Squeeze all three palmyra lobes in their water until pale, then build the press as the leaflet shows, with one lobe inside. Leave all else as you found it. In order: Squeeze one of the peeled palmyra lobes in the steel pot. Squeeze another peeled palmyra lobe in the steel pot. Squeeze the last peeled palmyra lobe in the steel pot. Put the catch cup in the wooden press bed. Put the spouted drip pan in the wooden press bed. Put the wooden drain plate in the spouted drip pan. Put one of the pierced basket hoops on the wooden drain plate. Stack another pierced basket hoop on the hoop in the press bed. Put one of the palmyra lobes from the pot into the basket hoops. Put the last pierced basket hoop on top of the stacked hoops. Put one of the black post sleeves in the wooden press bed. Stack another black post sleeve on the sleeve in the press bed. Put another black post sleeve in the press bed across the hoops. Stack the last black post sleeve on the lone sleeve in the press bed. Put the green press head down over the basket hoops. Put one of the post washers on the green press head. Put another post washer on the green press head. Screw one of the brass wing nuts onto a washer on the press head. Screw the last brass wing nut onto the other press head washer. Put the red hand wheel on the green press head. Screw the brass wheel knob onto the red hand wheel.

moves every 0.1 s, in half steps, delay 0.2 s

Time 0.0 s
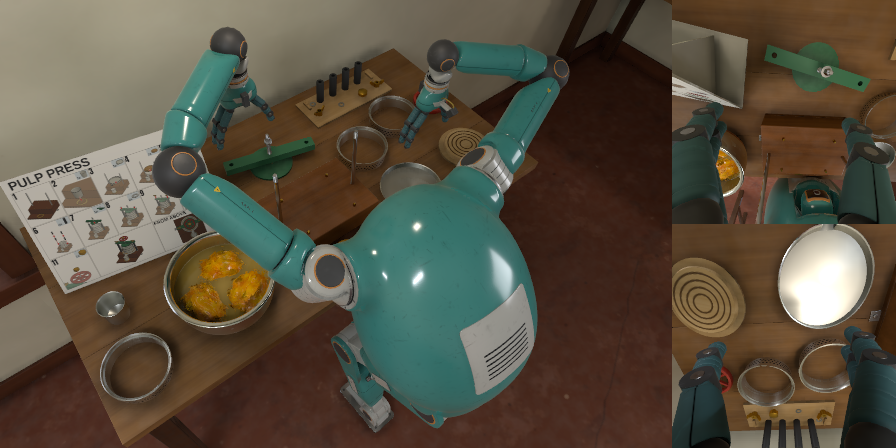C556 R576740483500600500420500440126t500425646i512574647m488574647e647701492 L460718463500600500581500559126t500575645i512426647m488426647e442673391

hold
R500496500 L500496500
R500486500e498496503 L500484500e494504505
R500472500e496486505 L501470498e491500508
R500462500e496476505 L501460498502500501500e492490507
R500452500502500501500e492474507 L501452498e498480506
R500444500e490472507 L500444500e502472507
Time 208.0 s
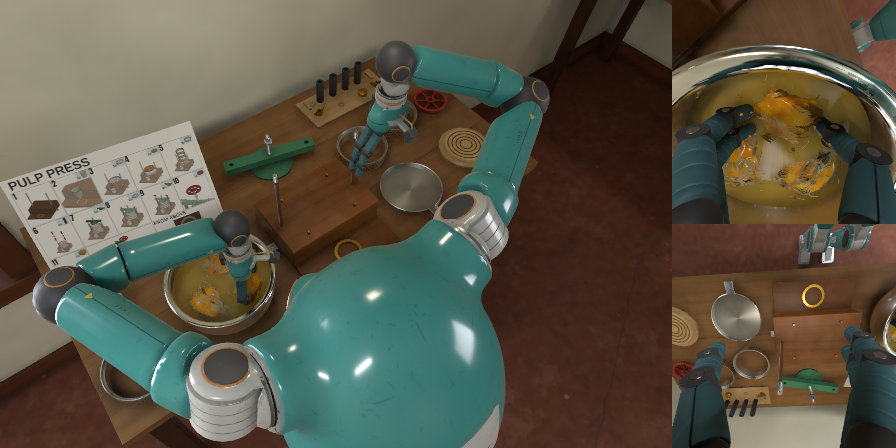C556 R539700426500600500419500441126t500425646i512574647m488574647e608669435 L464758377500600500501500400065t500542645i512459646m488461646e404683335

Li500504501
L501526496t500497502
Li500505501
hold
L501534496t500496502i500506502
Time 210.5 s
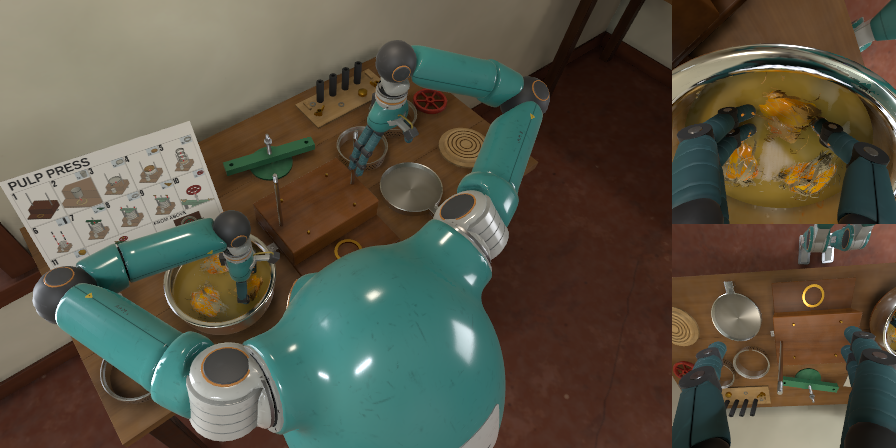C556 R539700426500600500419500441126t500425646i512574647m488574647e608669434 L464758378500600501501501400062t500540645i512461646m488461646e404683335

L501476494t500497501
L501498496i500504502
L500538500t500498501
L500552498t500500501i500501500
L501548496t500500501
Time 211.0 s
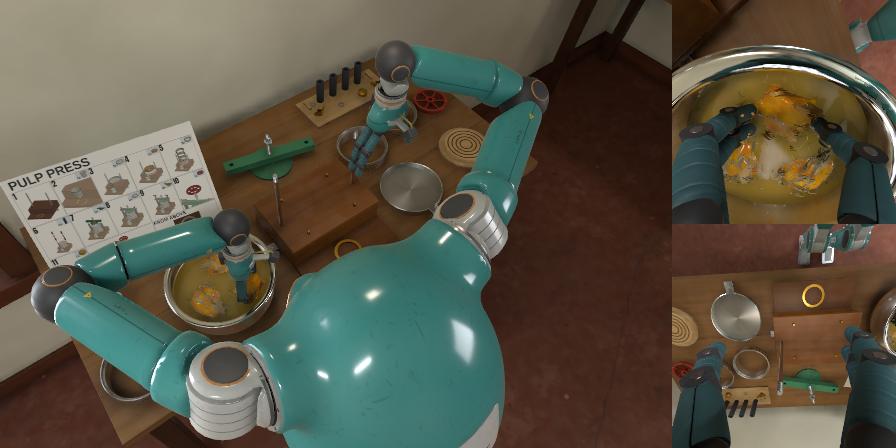C556 R539700426500600500419500441126t500425646i512574647m488574647e608669435 L464758378500600501501501400061t500539645i512462647m488461646e404683335

L501514496i500502501
L503476493
L501498496
L500538500
L500552498i500500501
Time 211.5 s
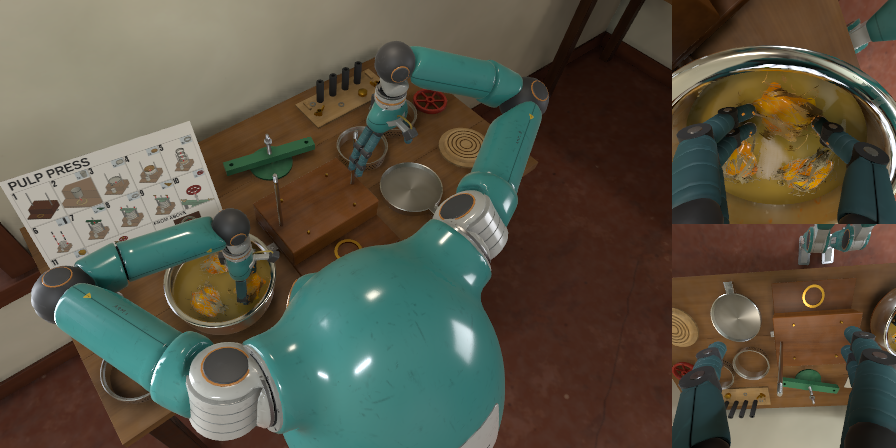C556 R539700427500600500419500441126t500425646i512574647m488574647e608670435 L464757377501600500501500400061t500540646i512462647m488461646e403683335

L501548496i500501501
L501512496
L501476494t500497501e496478503
L502498498
L502538500t500498500
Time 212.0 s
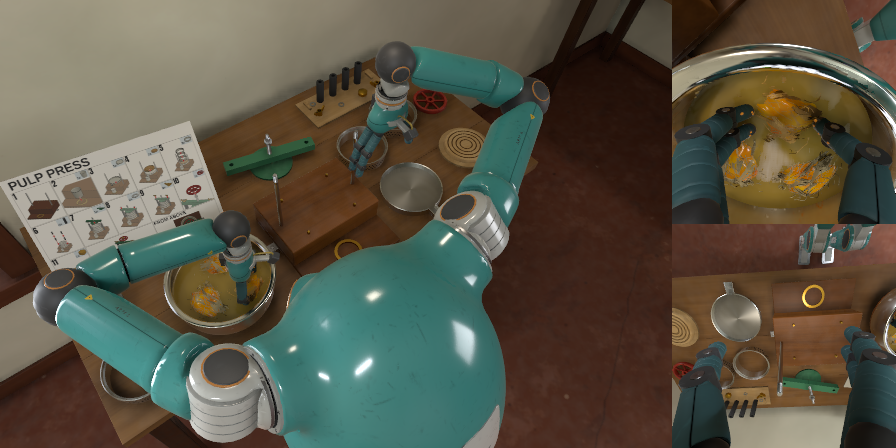C556 R539701427500600499419500441126t500425646i512574647m488574647e608670435 L464756377501600500501500400063t500540646i512460647m488461646e403682335

L500550498t500499500
L499548496i500502500
L501512496
L503476493i500504501
L502498498t500497501i500504501
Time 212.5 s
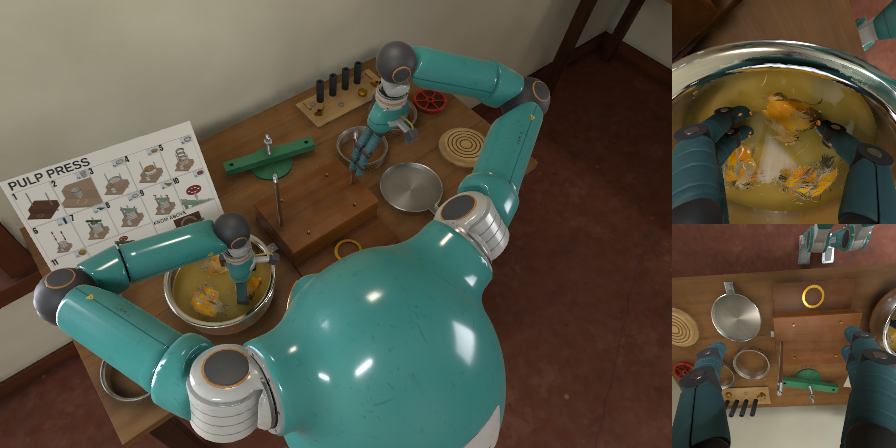C556 R539700426500600500419500441126t500425646i512574647m488574647e608670435 L464758377501600500501500400065t500541645i512459646m488460646e404683335

L500536500t500497501i500504501
L502550498t500498500
L501548496i500503501
L501512496
L503476493
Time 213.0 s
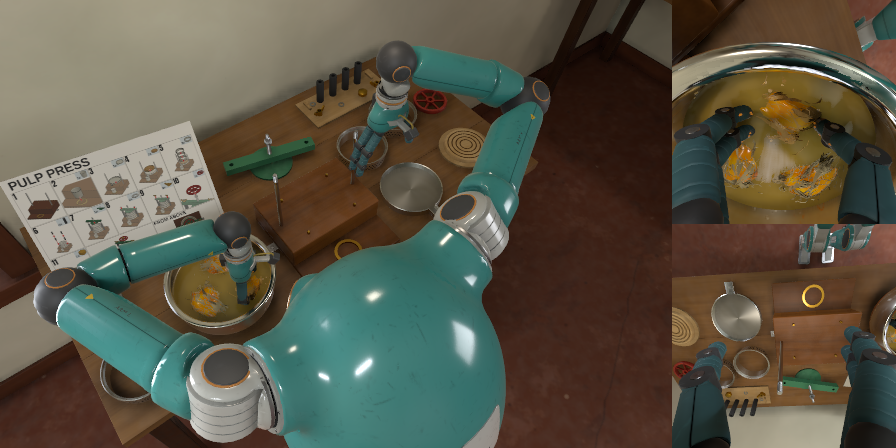C556 R539700426500600500419500441126t500425646i512574647m488574647e608669435 L464759378500600501501501400065t500542645i512459646m488460646e404684335

L502498498i500505501
L500536500t500497501i500505501
L500550498t500499500i500502500
L501548496t500498501i500503501
L501512496
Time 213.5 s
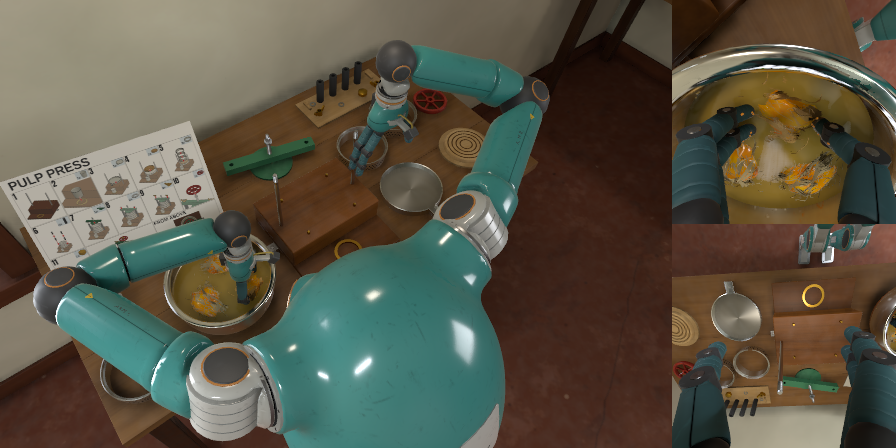C556 R539700426500600500419500441126t500425646i512574647m488574647e608669435 L464759378500600501501501400064t500541645i512460646m488461646e404684335

L503476493
L501498496t500497501
L500536500i500504501
L500550498e507524503
L499548496
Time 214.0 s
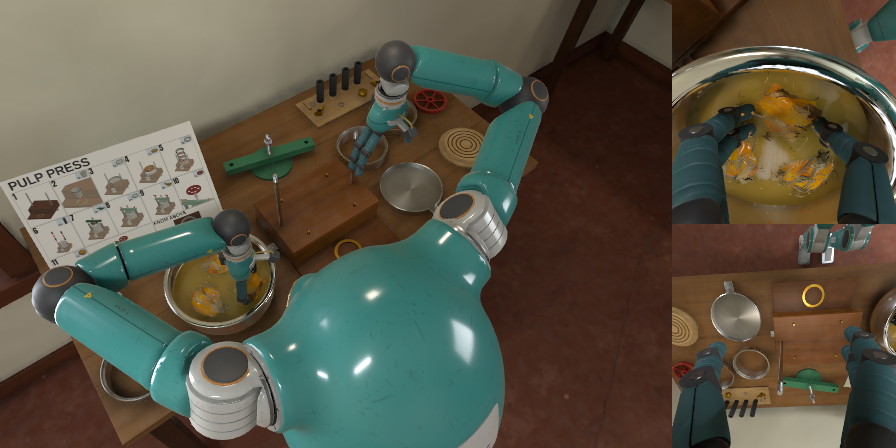C556 R539700426500600500419500441126t500425646i512574647m488574647e608669435 L464758378500600501501501400063t500541646i512460647m488461647e404684335

L501512496
L503476493
L501498496i500505501
L500536500t500497501i500505500
L500552498t500499501i500503500
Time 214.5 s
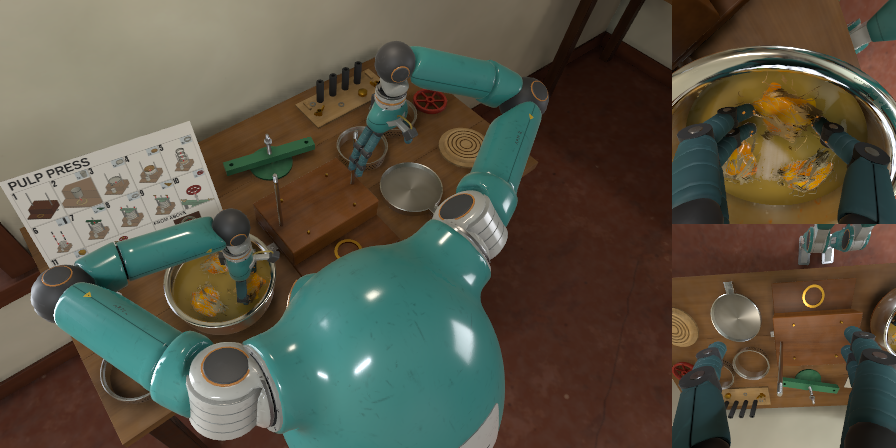C556 R539700427500600500419500441126t500425646i512574647m488574647e608670435 L464757377501600500501500400061t500539646i512462647m488461646e403682335

L499548496t500498501
L501512496i500504501
L503476495
L501498496t500497501i500505501
L500536498
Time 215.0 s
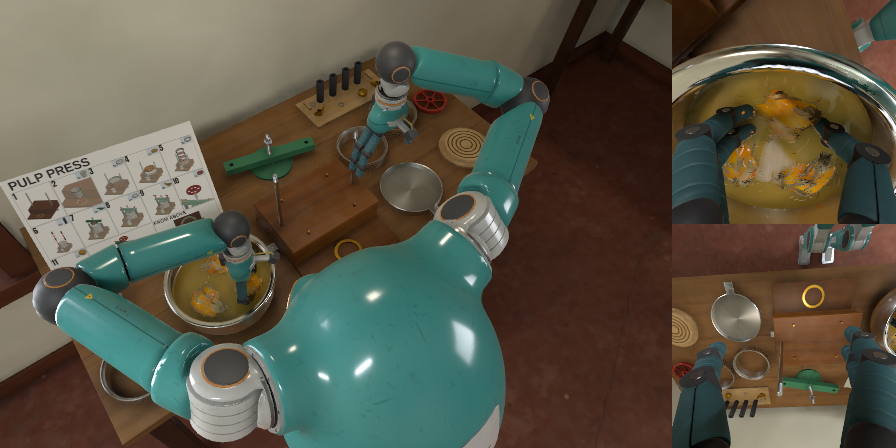C556 R539701427500600499419500441126t500425646i512574647m488574647e608670435 L464756377501600500501500400062t500540646i512461647m488461646e403683335

L500552498i500501500
L499548496t500498500
L501512496t500497500i500503501
L501476494
L502498498t500497501i500504502
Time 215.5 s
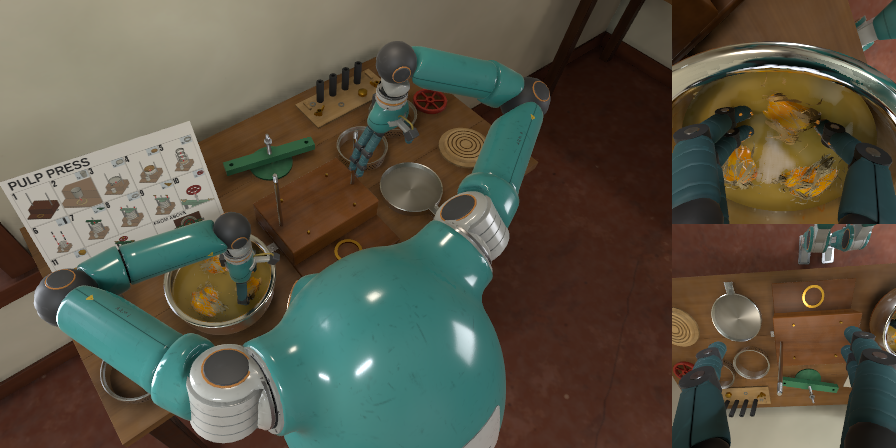C556 R539700426500600500419500441126t500425646i512574647m488574647e608670435 L464758377501600500501500400064t500541645i512460646m488461646e404684335

L500536500
L500550498t500499500i500501500e507524503
L501548496t500499500i500502501
L501512496t500498501
L501470496i500504502
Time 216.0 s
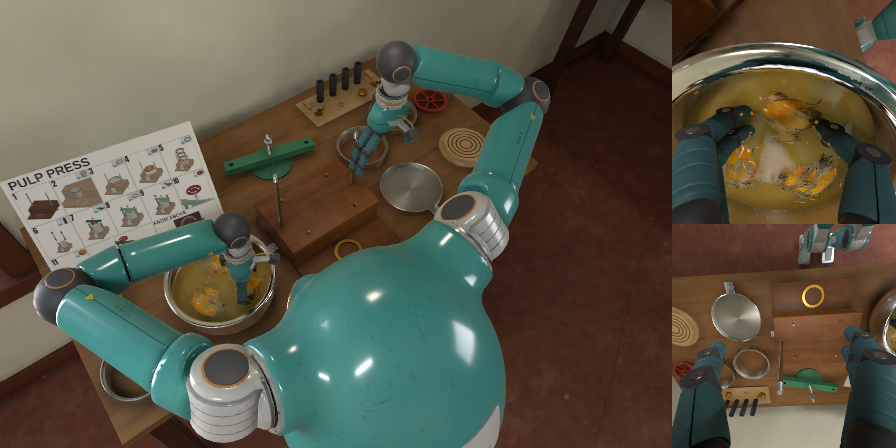C556 R539700426500600500419500441126t500425646i512574647m488574647e608669435 L464759378500600501501501400064t500541644i512459645m488461646e404684335

L502456498
L502452500
L502468498t500501500i500499500
Li500498499
hold
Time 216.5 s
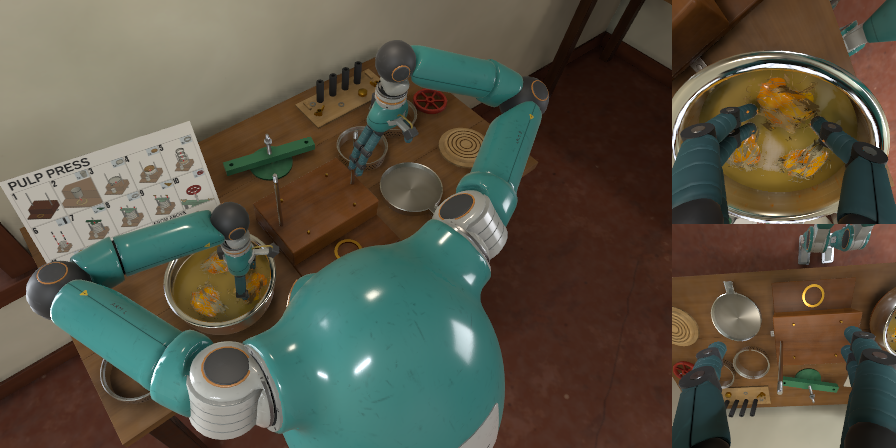C556 R539700426500600500419500441126t500425646i512574647m488574647e608669435 L465750377500600500501500400060t500539646i512463647m488461647e403678335

hold
hold
hold
hold
hold
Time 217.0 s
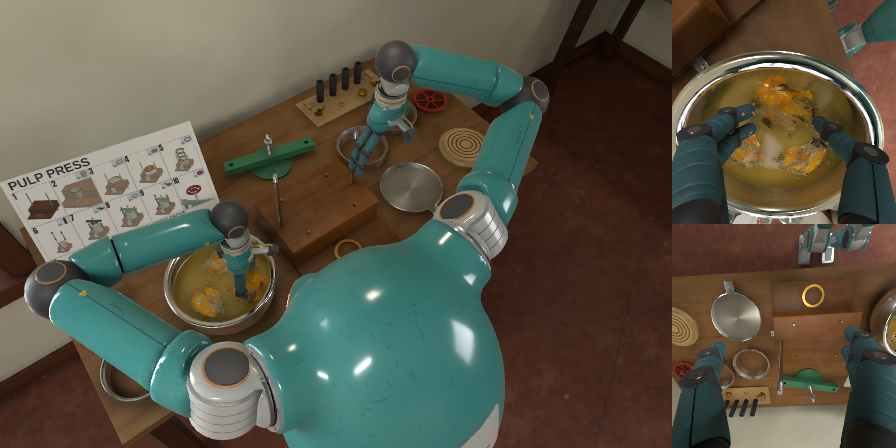C556 R539700426500600500419500441126t500425646i512574647m488574647e608670435 L464749377500600500501500400062t500540646i512461646m488461647e403678335

hold
hold
hold
hold
hold
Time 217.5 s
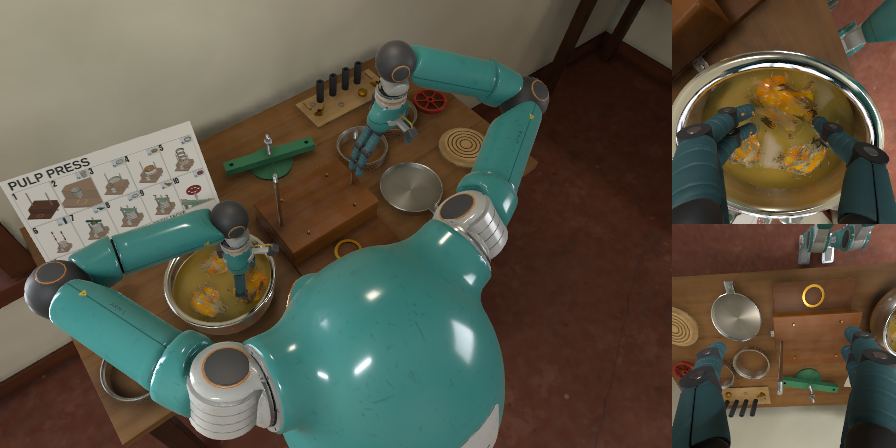C556 R539700427500600500419500441126t500425646i512574647m488574647e608670435 L464750377500600500501500400062t500540646i512461646m488461647e403678335

hold
hold
hold
hold
L500520502
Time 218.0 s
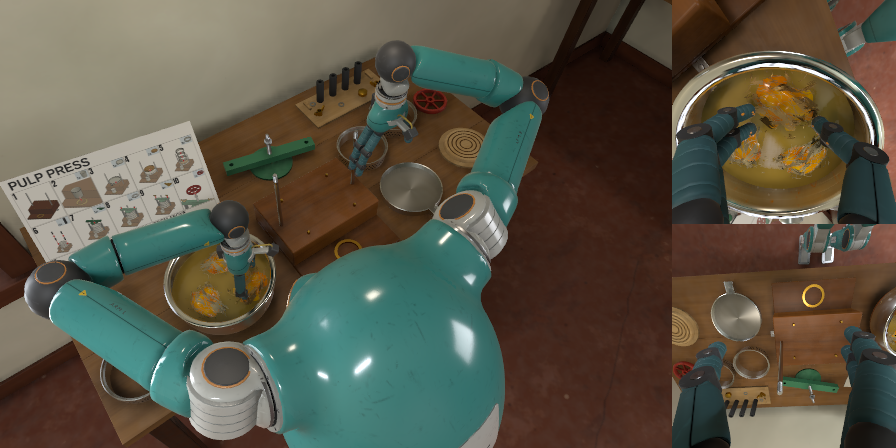C556 R539700427500600500419500441126t500425646i512574647m488574647e608670435 L464750377500600500501500400062t500540646i512461646m488461647e403678335

L503538504
L502546502
L502544502
L500542500
L500544498
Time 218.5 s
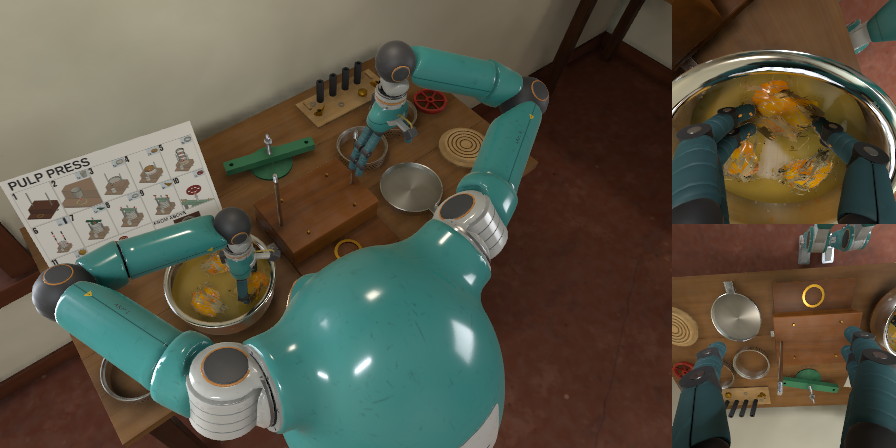C556 R539700426500600500419500441126t500425646i512574647m488574647e608669435 L465757378500600500501500400063t500541645i512460646m488461647e404683336

L501540496i500502501
L501536496t500497501i500503502
Li500504502
Lt500496501i500505502
Lt500495501i500506502
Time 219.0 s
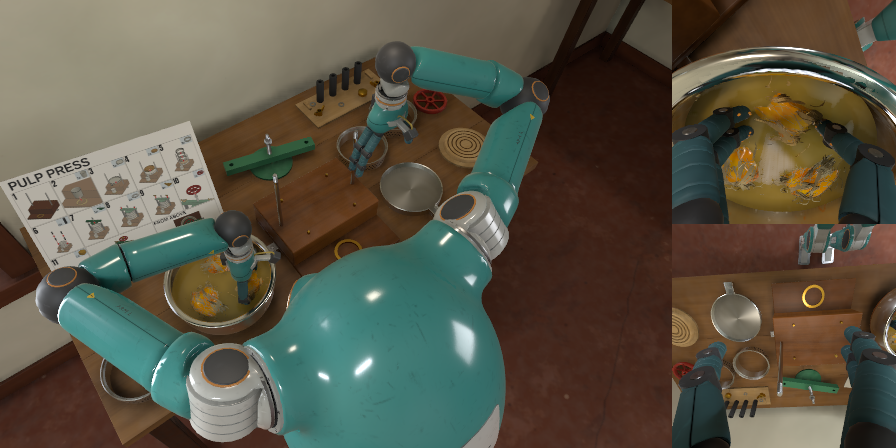C556 R539701426500600500419500441126t500425646i512574647m488574647e608670435 L465759378501600500501500400067t500543645i512458645m488460646e404684336

Lt500495502
L501536494t500494502i500507503
L501528494
L501496494t500493502i500508503m500502501
L501474496t500493502i500509502
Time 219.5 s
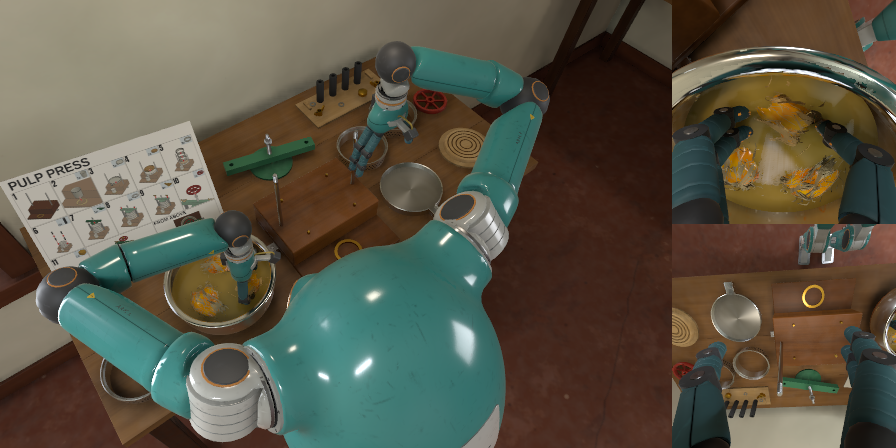C556 R539700426500600500419500441126t500425646i512574647m488574647e608670435 L465759378501600500501500400066t500542645i512458647m488460646e404684336

L502506498m500501500
L500542500i500508499
L500552498t500498500i500504499e507524503
L501544496t500497500i500504499m500499500
L501504496t500496500
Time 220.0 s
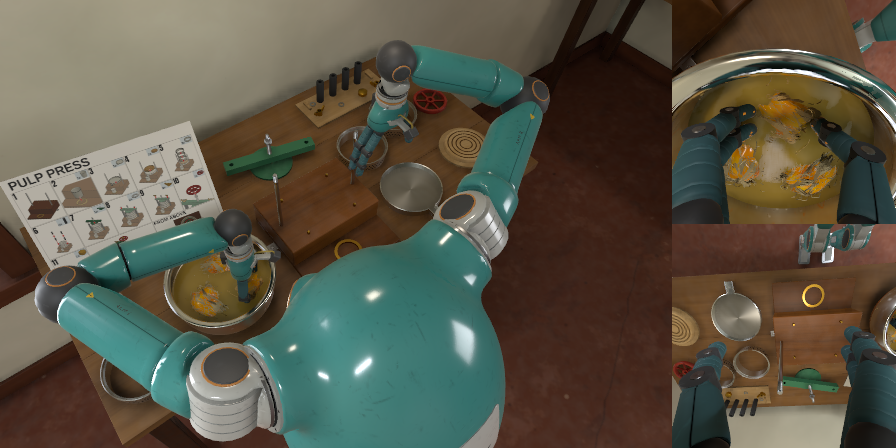C556 R539700426500600500419500441126t500425646i512574647m488574647e608669435 L465758378500600501501501400061t500540646i512461647m488462647e404683336

L501478494t500496500
L500506498
L500542500
L502552498t500500499i500501500
Lt500499500
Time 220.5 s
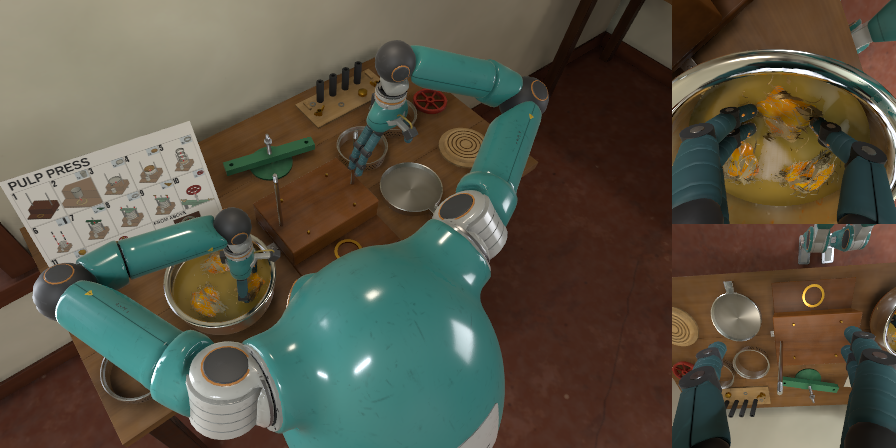C556 R539700426500600500419500441126t500425646i512574647m488574647e608669435 L465758378500600501501501400060t500539645i512462646m488461647e404683336

L501504494
L501476494m500501500
L500504498
L500540500t500500501i500502501
L500552498t500501501i500499501
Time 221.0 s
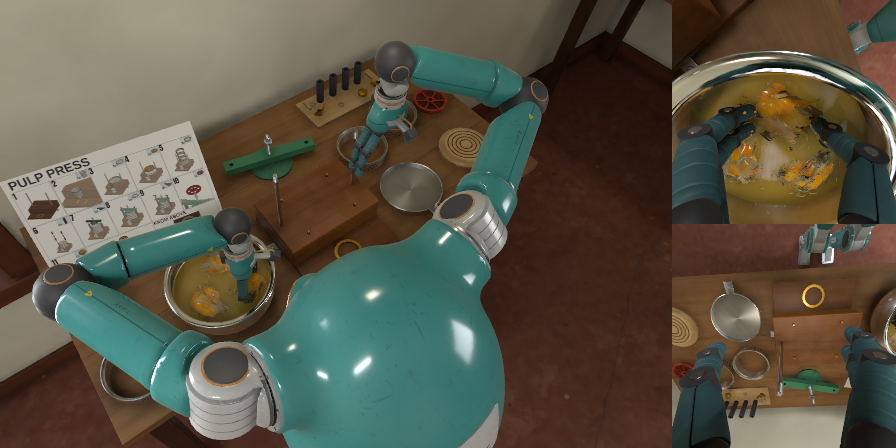C556 R539700427500600500419500441126t500425646i512574647m488574647e608670435 L465757378501600500501500400060t500538645i512463647m488461647e404683336

Lt500501501i500500501
L501502494
L501476496
L502504498
L500540500
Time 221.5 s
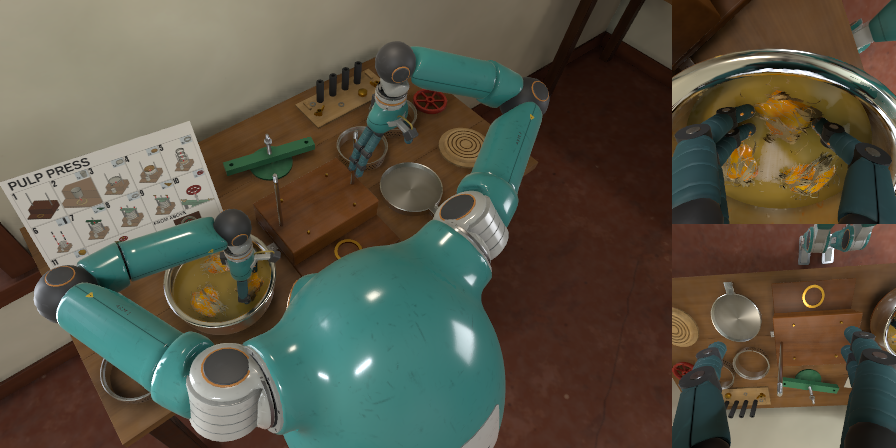C556 R539701427500600499419500441126t500425646i512574647m488574647e608670435 L465756378501600500501500400062t500540646i512461647m488461647e404683336

L500550498
hold
L501502494
L501474494t500497501
L500504498i500504501
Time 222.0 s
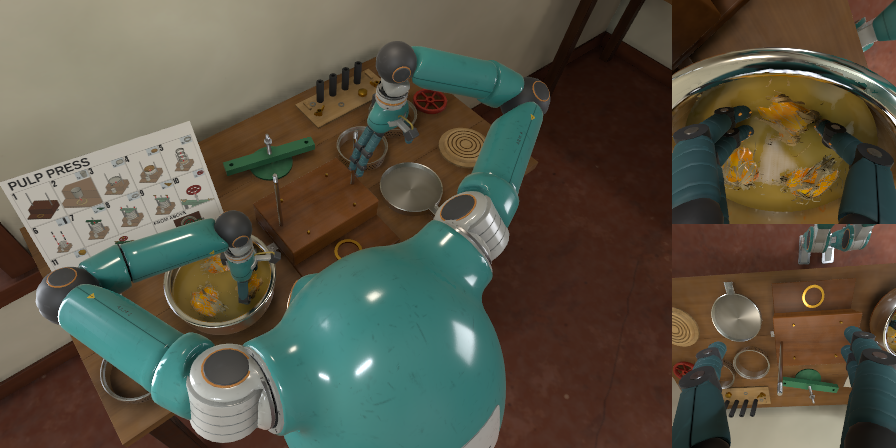C556 R539701426500600500419500441126t500425646i512574647m488574647e608670435 L465758378501600500501500400064t500541645i512459646m488460647e404683336

L500540500e507516503
L502550498t500500501i500501500
Lt500499500
L501502494t500498501i500504501
L501474494
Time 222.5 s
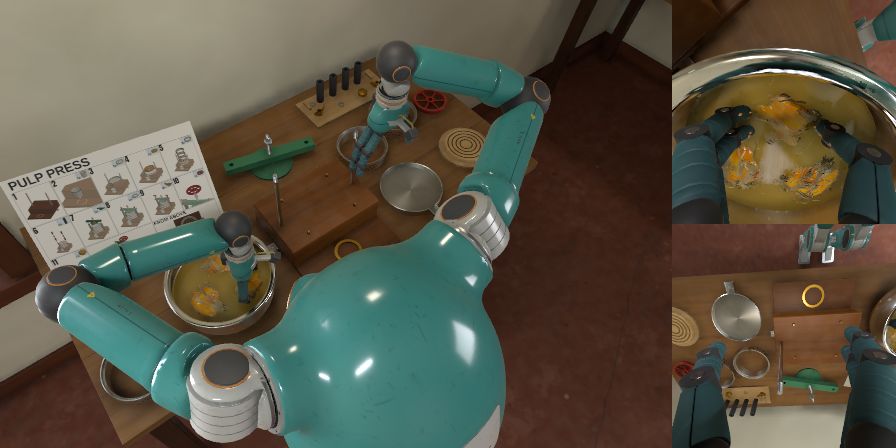C556 R539700426500600500419500441126t500425646i512574647m488574647e608669434 L465759378500600501501501400065t500542645i512458646m488460646e404683336

L502504498i500505501
L500540500
L500550498i500501500
hold
L501502494i500504501
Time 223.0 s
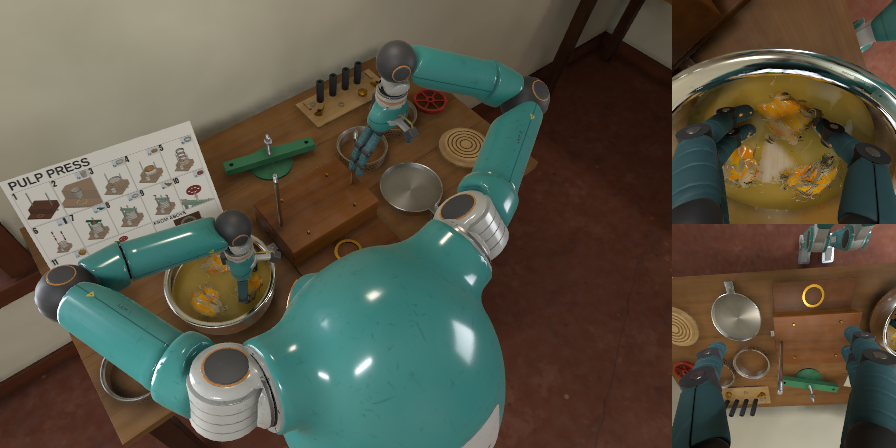C556 R539700426500600500419500441126t500425646i512574647m488574647e608669434 L465759378500600501501501400064t500541645i512459646m488461647e404684336

L501474496
L502504498i500505501
L502540500
L502550498i500501500
hold
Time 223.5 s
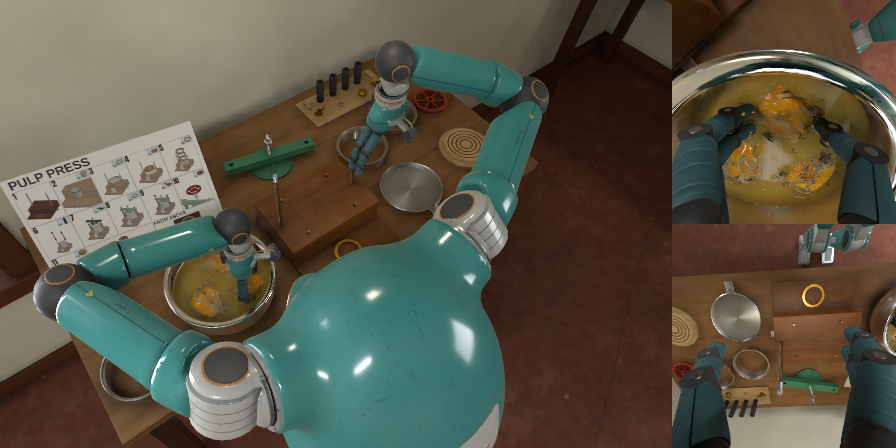C556 R539700426500600500419500441126t500425646i512574647m488574647e608669435 L465758378500600501501501400063t500540645i512460646m488461647e404683336

L501502494
L501474494
L502504498i500504501
L500540500
L500550498i500501500
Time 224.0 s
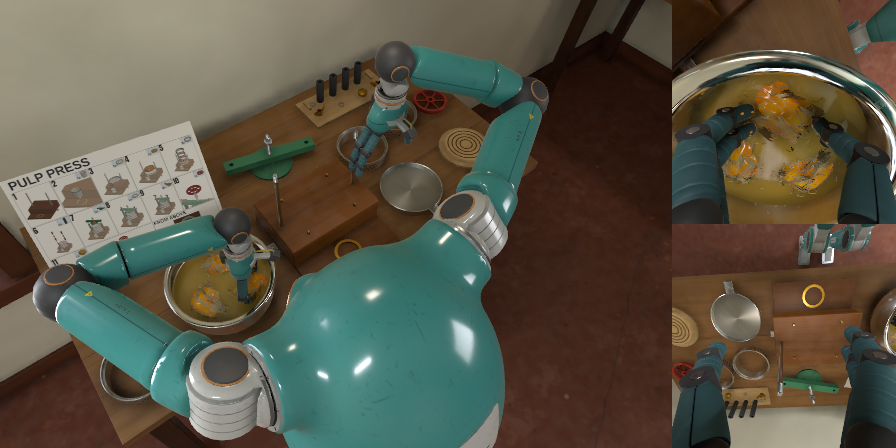C556 R539700427500600500419500441126t500425646i512574647m488574647e608670435 L465757378500600500501500400062t500540646i512461647m488461647e404683336

hold
L501502496i500504501
L503474495
L502504498i500505501
L500540498i500504501e505516503
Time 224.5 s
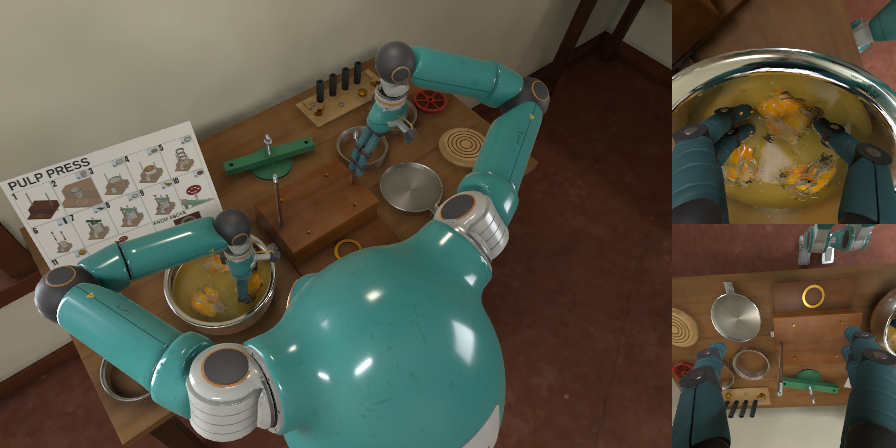C556 R539701427500600499419500441126t500425646i512574647m488574647e608670435 L465756378501600499501499400063t500540645i512460646m488461647e404683336

L500550498i500501500
hold
L501502494i500504501
L501474494
L502504498
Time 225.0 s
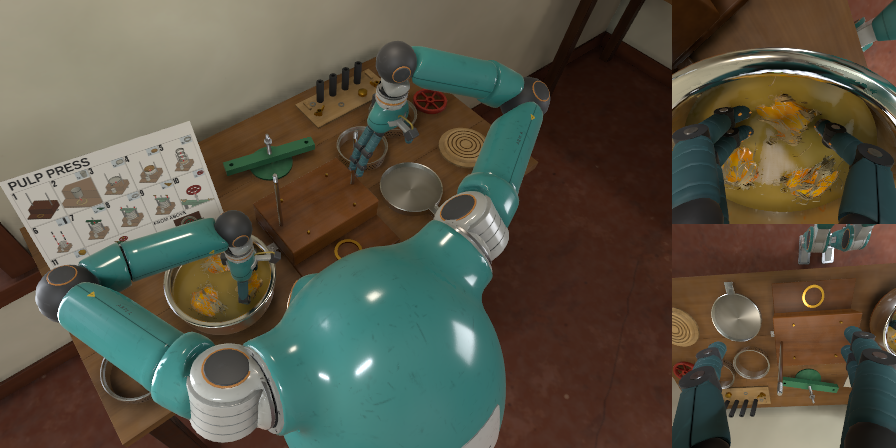C556 R539701426500600500419500441126t500425646i512574647m488574647e608670435 L465758378501600500501500400064t500541645i512459646m488460647e404683336

L500540500i500504501
L500550498i500502500
hold
L501502494
L501474494
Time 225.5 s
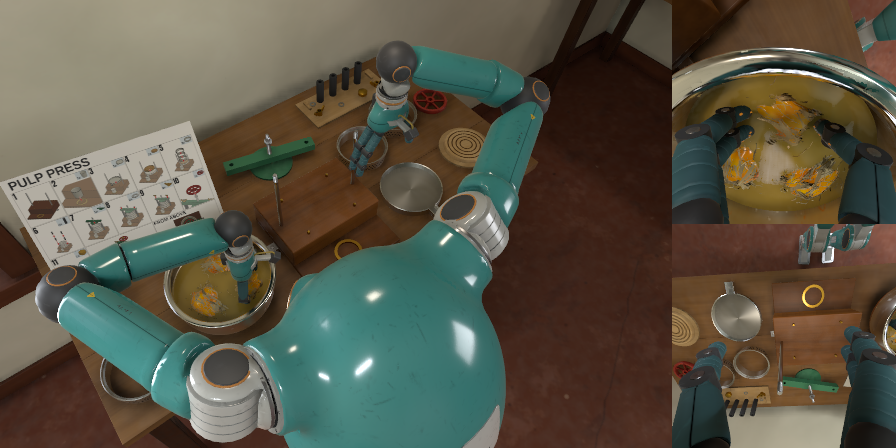C556 R539700426500600500419500441126t500425646i512574647m488574647e608670435 L465759378500600501501501400065t500542645i512459646m488460646e404684336

L502504498i500505501
L500540500t500499501
L500550498i500501500
Lt500499501
L501502496i500503501
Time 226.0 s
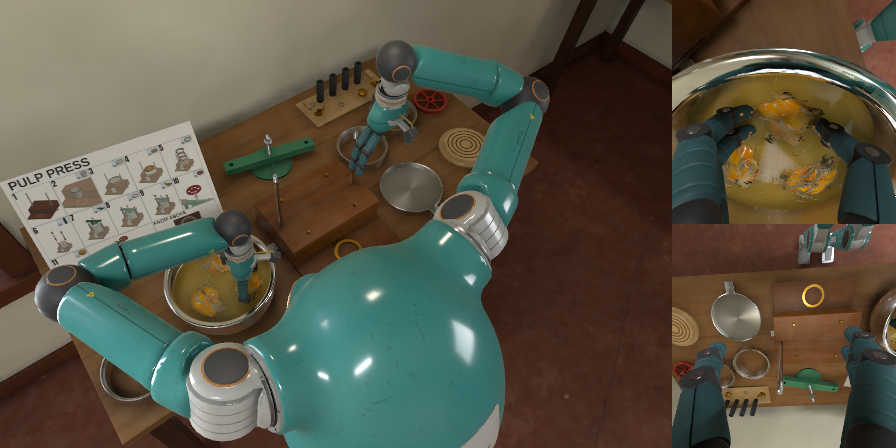C556 R539700426500600500419500441126t500425646i512574647m488574647e608669435 L465759378500600501501501400064t500541645i512459646m488461647e404684336

L503474495i500504501
L502504498i500505501
L500540498i500503501
L500550498i500501500
hold
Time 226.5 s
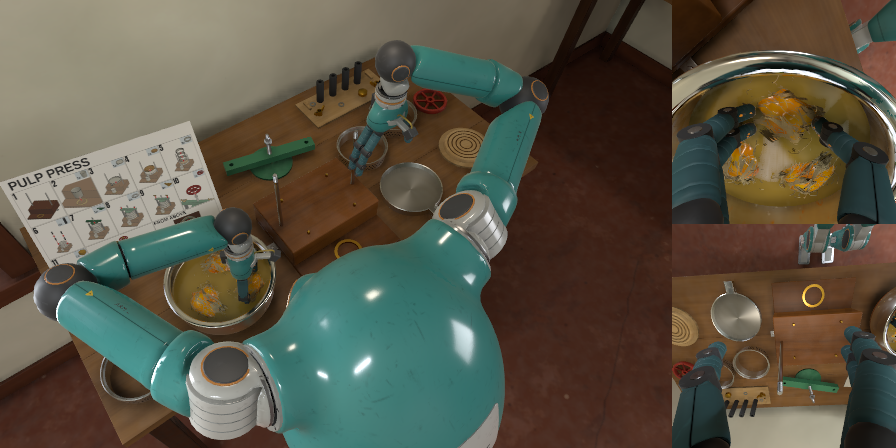C556 R539700426500600500419500441126t500425646i512574647m488574647e608669435 L465758378500600500501500400063t500540646i512460646m488461647e404684336

L501502494t500499501
L501464494i500505501
L502454498
L500456500i500502501
L500476500i500499500
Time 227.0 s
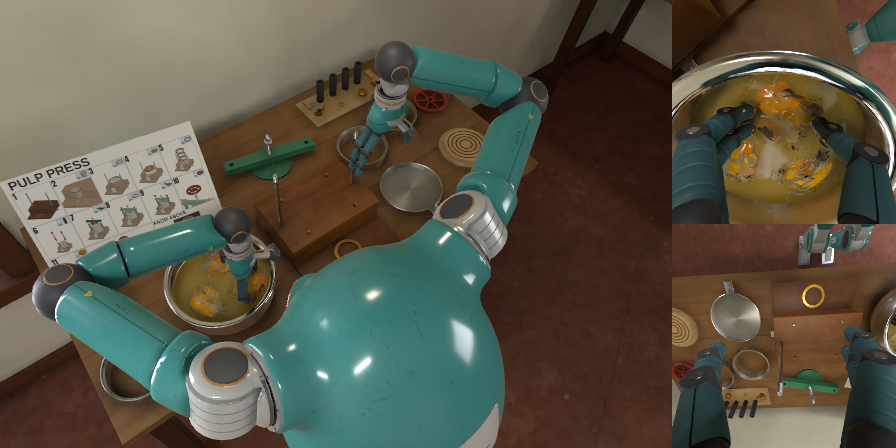C556 R539700427500600500419500441126t500425646i512574647m488574647e608670435 L465753378501600500501500400061t500540646i512462647m488461647e403681336

L500492500
hold
hold
Lt500501499
hold
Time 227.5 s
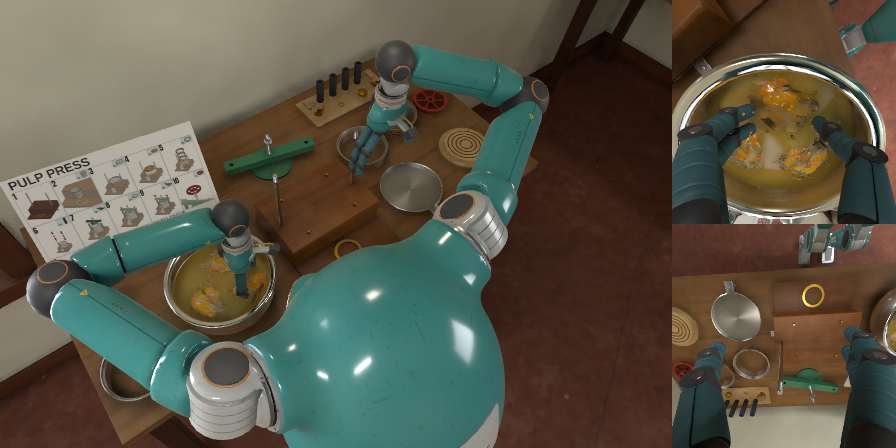C556 R539700427500600500419500441126t500425646i512574647m488574647e608670435 L465750378500600500501500400061t500540646i512461647m488461647e403679335

hold
L500520500e503504504
L498538500
L498546500500500502500
L498544500
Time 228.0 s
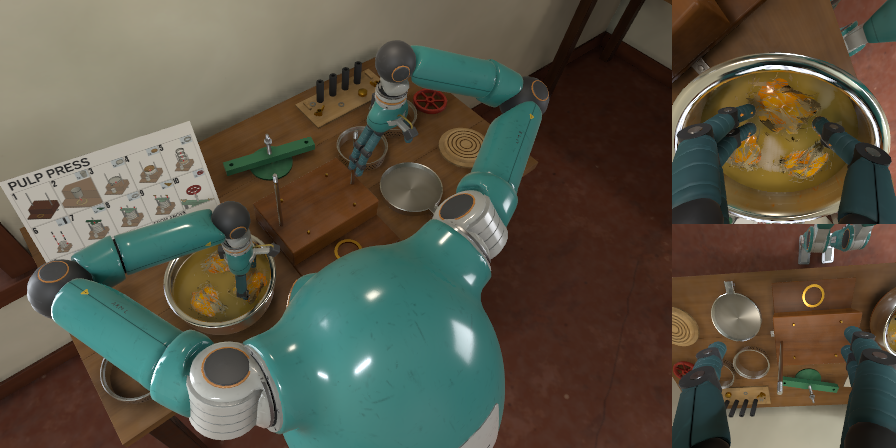C556 R539700427500600500419500441126t500425646i512574647m488574647e608670435 L465753378500600500501500400062t500540645i512461647m488461647e404680336

L500540500
L500540498t500499501
L499538496
hold
Lt500497502i500503502
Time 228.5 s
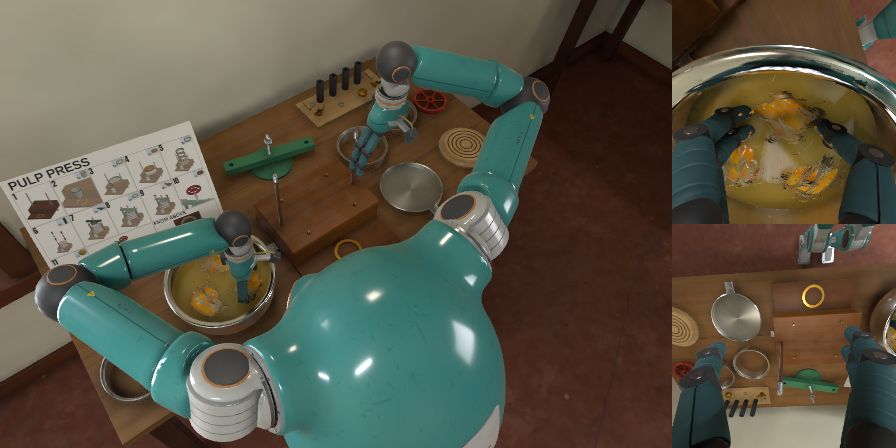C556 R539700426500600500419500441126t500425646i512574647m488574647e608670435 L464759378499600501501501400066t500542644i512459645m488460647e404683336

Lt500496502i500504502
hold
L501532496t500495502i500505502
L501536496i500506502
L501532496m500502500
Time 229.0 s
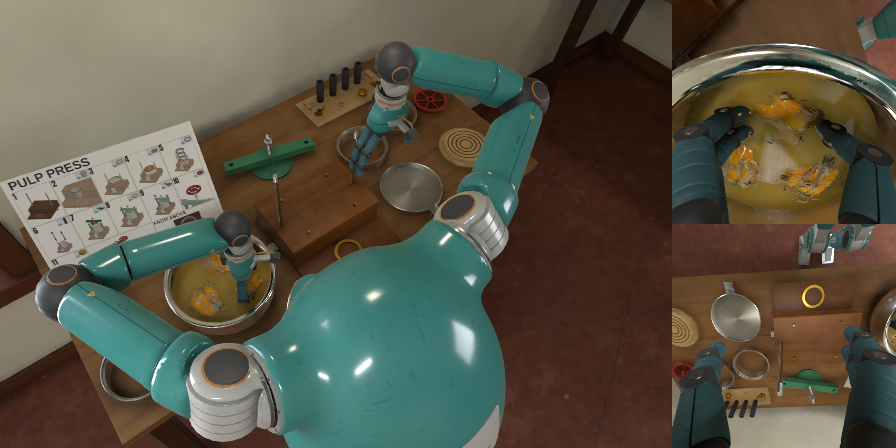C556 R539700426500600500419500441126t500425646i512574647m488574647e608670435 L464759378500600500501500400066t500542645i512458646m488460647e404683336

L501500494t500494502i500507502
L501478494t500493502
L502508498i500507501m500501500
L500542500
L500552498t500497500m500499500
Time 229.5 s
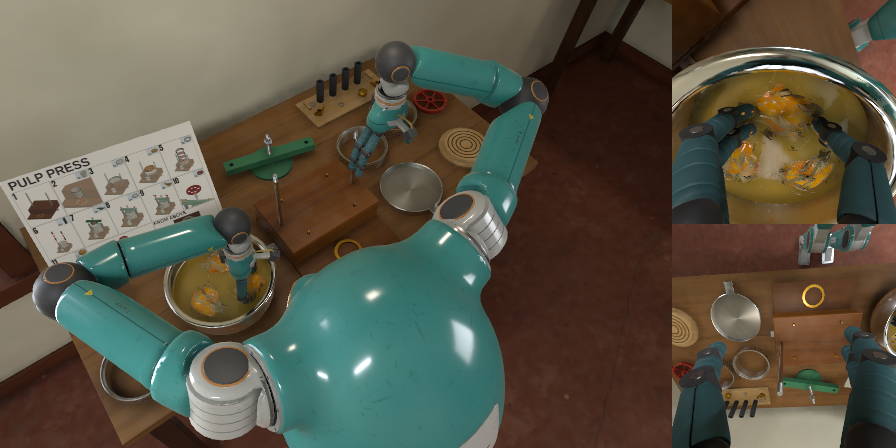C556 R539700427500600500419500441126t500425646i512574647m488574647e608670435 L464757378500600500501500400060t500539647i512461648m488462647e404682336

L501546496
L501506496t500495500i500506500
L501478496i500507500
L502508498
L500544498
